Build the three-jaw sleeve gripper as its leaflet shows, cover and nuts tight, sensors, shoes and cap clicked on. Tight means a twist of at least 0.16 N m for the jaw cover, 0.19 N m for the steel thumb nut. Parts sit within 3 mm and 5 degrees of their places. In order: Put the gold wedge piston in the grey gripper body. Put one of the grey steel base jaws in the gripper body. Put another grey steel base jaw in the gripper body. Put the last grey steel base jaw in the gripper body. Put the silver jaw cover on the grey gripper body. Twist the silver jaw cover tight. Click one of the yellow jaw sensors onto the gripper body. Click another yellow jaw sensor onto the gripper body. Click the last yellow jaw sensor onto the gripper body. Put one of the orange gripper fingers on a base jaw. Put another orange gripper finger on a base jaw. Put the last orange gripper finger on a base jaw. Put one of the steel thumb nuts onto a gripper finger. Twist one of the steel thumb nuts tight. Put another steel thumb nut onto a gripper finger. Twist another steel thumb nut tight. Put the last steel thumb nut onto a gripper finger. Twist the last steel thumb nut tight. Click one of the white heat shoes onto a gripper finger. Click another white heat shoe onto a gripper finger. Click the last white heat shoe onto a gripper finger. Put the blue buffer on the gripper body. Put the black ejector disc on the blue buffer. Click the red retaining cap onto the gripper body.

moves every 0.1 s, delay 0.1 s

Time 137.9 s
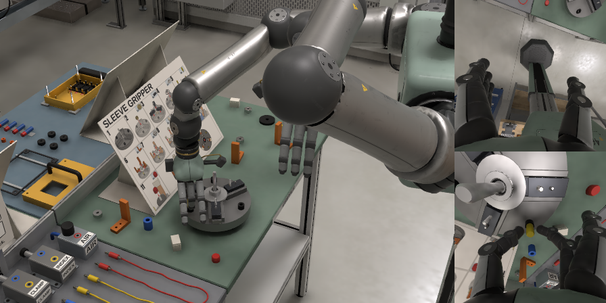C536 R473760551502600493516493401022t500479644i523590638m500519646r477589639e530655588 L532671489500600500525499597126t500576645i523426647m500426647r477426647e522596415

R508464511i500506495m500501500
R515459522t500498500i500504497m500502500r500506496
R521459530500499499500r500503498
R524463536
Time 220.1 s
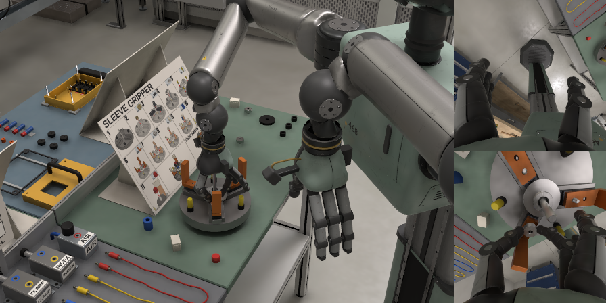C536 R489754551502600497583500556019t500481645i523578645m500518646r477582644e509650614 L532671437500600500467500594126t500576645i523426647m500426647r477426647e564596369

hold
hold
R502502499
R502504500
hold
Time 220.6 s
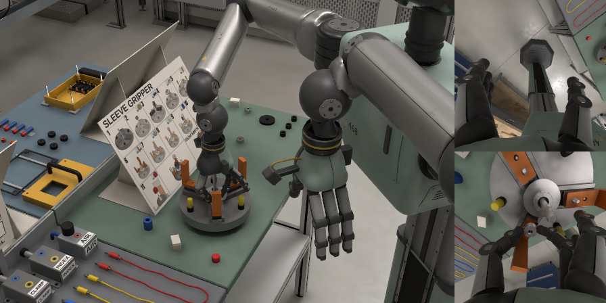C536 R489754551502600497583500556019t500480645i523578645m500518646r477582644e509650614 L532671437500600500467500594126t500576645i523426647m500426647r477426647e564596369

R502502500
hold
hold
R502501499502519499500e490496493
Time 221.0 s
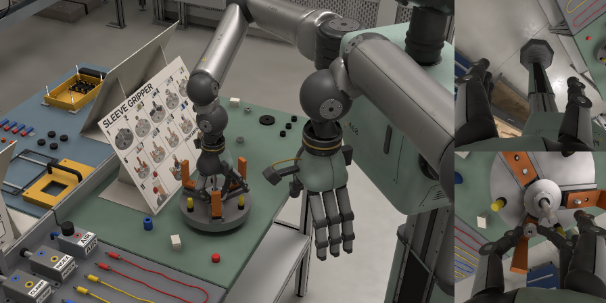C536 R489755551502600497583500556019t500481645i523578645m500517646r477582644e509650614 L532671437500600500467500594126t500576645i523426647m500426647r477426647e564596369

R502501499504538498500m500487495r500499500
R502502499503545498500
R502502499501546499500r500498501
R502501500500547499500t500510496m500485495r500497501
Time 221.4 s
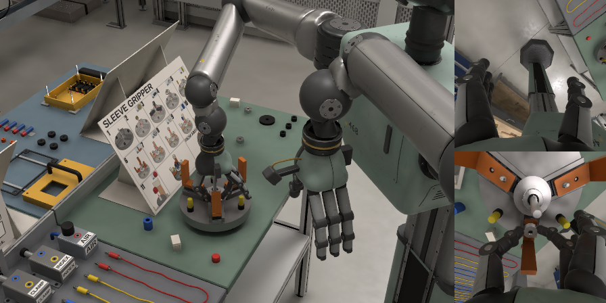C536 R489755550504600500599497515019t500481644i523578645m500518646r477581644e506649612 L532671437500600500467500594126t500576645i523426647m500426647r477426647e564596369

R502501500500548500500t500511496m500483494
R502501499501547500500m500482494
R501501499501543500500t500508497m500486495
R501501499500527500500t500503499m500495499
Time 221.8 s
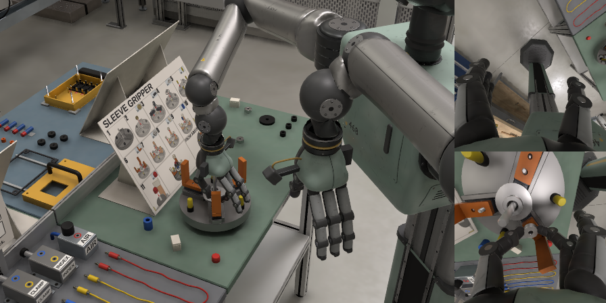C536 R489755551504600498585496447019t500481644i523578645m500518646r477578645e508650613 L532671437500600500467500594126t500576645i523426647m500426647r477426647e564596369

R501501499500508500500t500499500m500501500r500501500
R501501499500484500500
R501501499500464500500t500499500m500501500e493497496
R501500499499455500500t500499500m500501500
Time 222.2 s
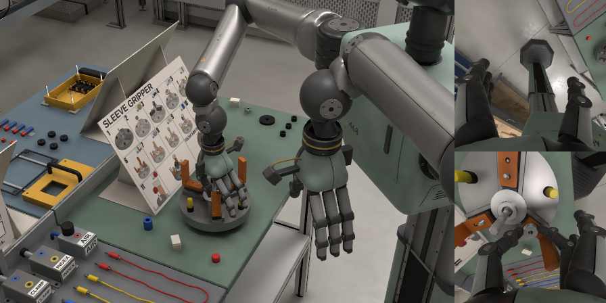C536 R489755551504600498578496437022t500480644i523578645m500520646r477579645e508651614 L532671437500600500467500594126t500576645i523426647m500426647r477426647e564596369

R501499499500455500500t500497500m500503500
R502499500500454500500t500494500i500508496m500506500r500508496
R501499500500455500500t500500501i500525484m500499500r500523484
R501499500500454500500t500501500r500522485
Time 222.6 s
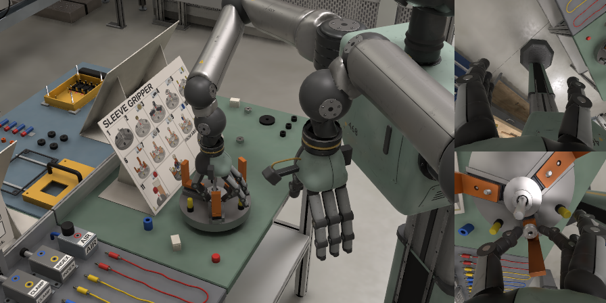C536 R489755550504600500600496500028t500477644i523579644m500522646r477581644e506650612 L532671437500600500467500594126t500576645i523426647m500426647r477426647e564596369

R501499499500457500500t500507498i500512492m500488497r500512492e493496495
R501499499500472500500t500501500i500506495m500499500r500506495
R501499499500493500500t500499500
R501498499500517500500t500504499i500501500m500495498r500500499
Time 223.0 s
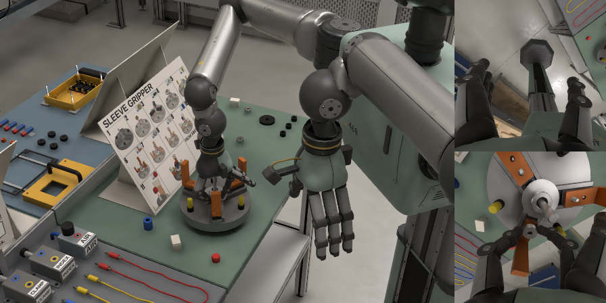C536 R489755551504600502584496554022t500478644i523600631m500518646r477601631e505649611 L532671437500600500467500594126t500576645i523426647m500426647r477426647e564596369

R501497500500536500500t500509497i500494505m500486495r500495504
R501497500500545500500t500511497i500494505m500483494r500494505
R501498500500546501500t500510497i500491507m500483494r500494505
R501499499500546501500i500495504r500494505
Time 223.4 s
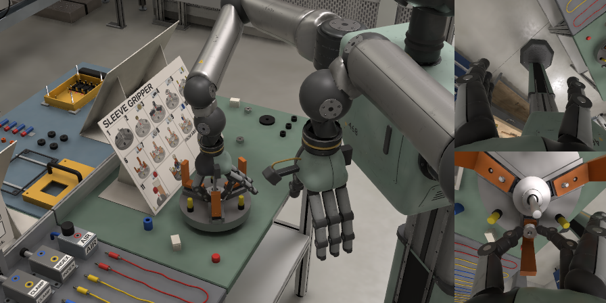C536 R489755551505600500599495514019t500480644i523596635m500517645r477598633e506650612 L532671437500600500467500594126t500576645i523426647m500426647r477426647e564596369

R501499499500546500500t500511496i500497502m500483493r500493505
R501498499500546500500i500499501r500493504
R501498499501542500500t500508497m500487495r500496503
R501499500501527500500t500503499m500495499r500502499
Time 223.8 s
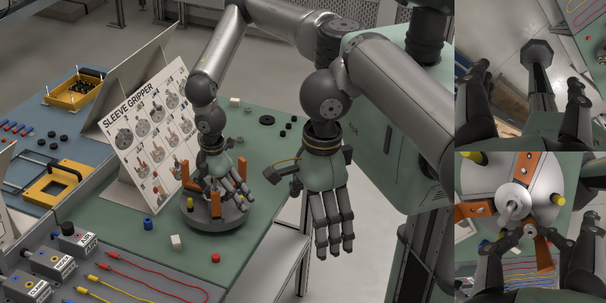C536 R489755550504600497585495447019t500481644i523590640m500517646r477590639e508651614 L532671437500600500467500594126t500576645i523426647m500426647r477426647e564596369

R500499500500507500500t500499500m500501500r500505497e498497499
R501498500500483500500
R501498499500464500500t500498500i500501500
R502499499500455500500m500500499
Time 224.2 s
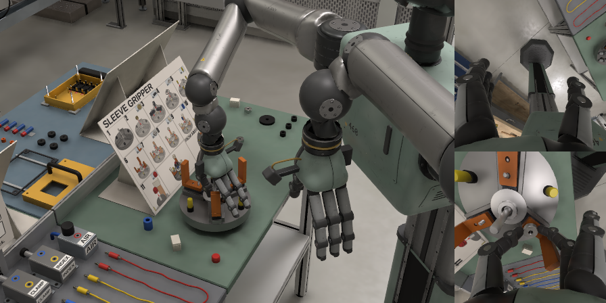C536 R489755550504600498577496437022t500480644i523590640m500520646r477593637e508650614 L532671437500600500467500594126t500576645i523426647m500426647r477426647e564596369

R501500500500454500500t500497500m500502500
R501500500500454500500t500495500i500504497m500506500r500503498
R502499500500455500500t500500501i500513489m500500501r500509493e495498497
R502499500500454500500t500503501m500497501r500508493
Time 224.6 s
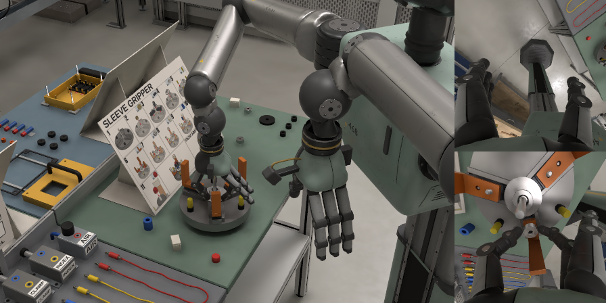C536 R489755550504600500600496499027t500477644i523590640m500522646r477595636e506650612 L532671437500600500467500594126t500576645i523426647m500426647r477426647e564596369

R501499499500457500500
R501499500500473500500t500501500m500499500
R501499500500493500500t500504499i500505496m500494498r500502498
R502499500500517500500t500508497i500502499m500487495r500499500
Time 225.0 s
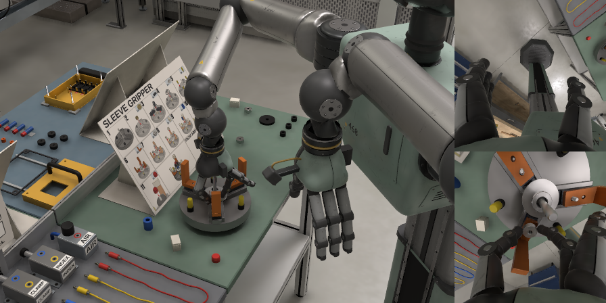C536 R489755551503600502584496554023t500478645i523597634m500519647r477599632e505650611 L532671437500600500467500594126t500576645i523426647m500426647r477426647e565596369

R502499499500536500500t500509497i500497502m500487495r500496503e500499500
R501499499500545500500t500507498i500493505m500491497r500495504
R501499500500546500500t500508497i500494505m500489496r500496503
R501499500500546501500t500509497i500493505m500487495r500497502
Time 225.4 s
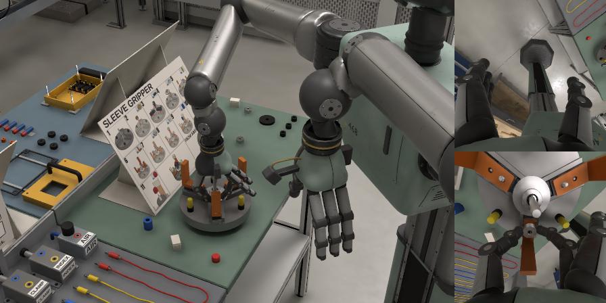C536 R489755550505600500599496514019t500480644i523596635m500517646r477593637e506650612 L532671437500600500467500594126t500576645i523426647m500426647r477426647e565596369

R501499499500546501500t500510496i500493504m500485494
R501499499500546500500t500511496i500495503m500483493r500499500e501498501
R500499499500543500500t500508497m500487495
R500498499501527500500t500503499i500502499m500496499r500502499
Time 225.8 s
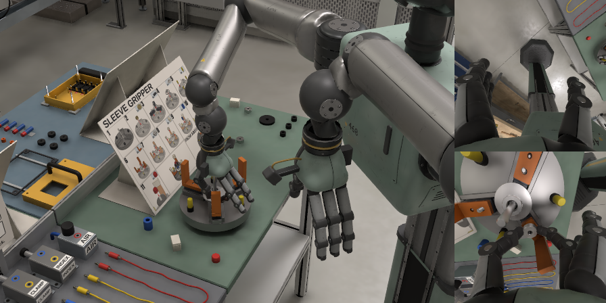C536 R490755550504600497585495448019t500480644i523588640m500517646r477587641e508650613 L532671437500600500467500594126t500576645i523426647m500426647r477426647e565596369

R501499500500507500500t500499500i500503498m500501500
R501499500500483500500
R501499500500464500500t500499500m500501500
R502499499500455500500t500498500
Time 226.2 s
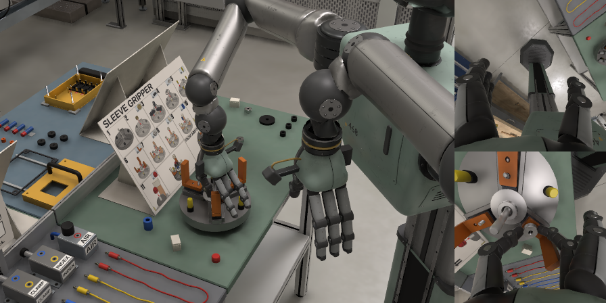C536 R489755550504600497573495432022t500480644i523590639m500519646r477587641e508650614 L532671437500600500467500594126t500576645i523426647m500426647r477426647e565596369

R502499499500455500500t500496500m500502500
R501499500500454500500t500494500i500504497m500505500r500505496
R501499500500454500500t500501501i500512491m500499501r500515488e494497496
R502499500500454500500t500504500m500496500
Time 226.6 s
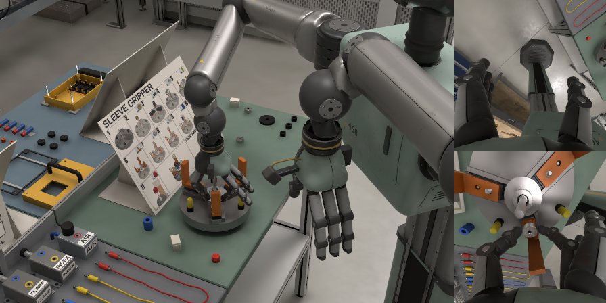C536 R489755550504600500600496500028t500476644i523591638m500521646r477588640e507650612 L532671437500600500467500594126t500576645i523426647m500426647r477426647e565596369

R501499499500458500500t500504500
R501499500500473500500t500501500m500498500
R501499500500493500500t500504499i500499500m500494498r500503498
R502499500500517500500t500508497i500497503m500487495r500499501
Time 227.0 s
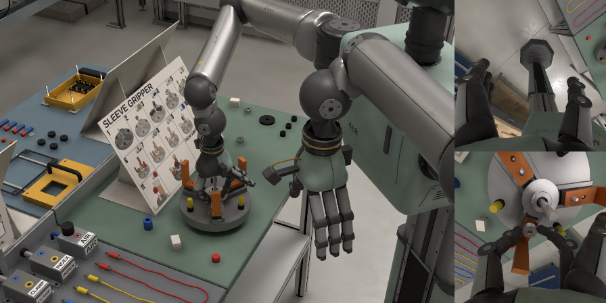C536 R489755551504600502584496554023t500478645i523602630m500519647r477600632e505650611 L532671437500600500467500594126t500576645i523426647m500426647r477426647e564596369

R502499499500536500500t500513495i500494505m500481492r500495504
R501499499500544501500t500512496i500494505m500483493r500494505
R501499500500547501500t500512496i500494505m500483493r500493505e502498501
R501499500500547500500i500494505r500494505
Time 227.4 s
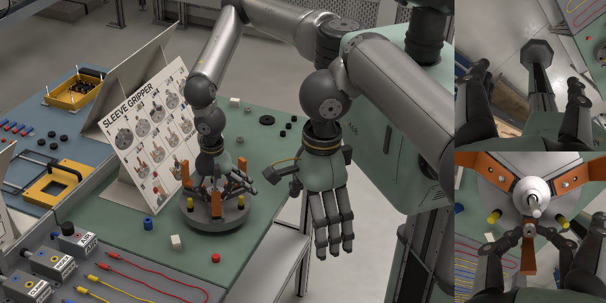C536 R489755551504600500599496515019t500480644i523597634m500516646r477597634e506650612 L532671437500600500467500594126t500576645i523426647m500426647r477426647e564596369

R501499499500546500500i500493505r500493505
R501499499501546500500i500495503r500493504
R501499500500542500500
R501499500500526500500i500496502r500497502
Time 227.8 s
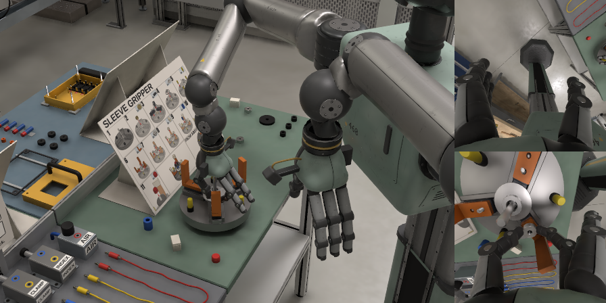C536 R490755550504600498585496447018t500480644i523589640m500516646r477589640e508650613 L532671437500600500467500594126t500576645i523426647m500426647r477426647e564596369

Ri500494503r500495503
hold
Ri500494503r500498501
Rt500508497i500497502m500487495
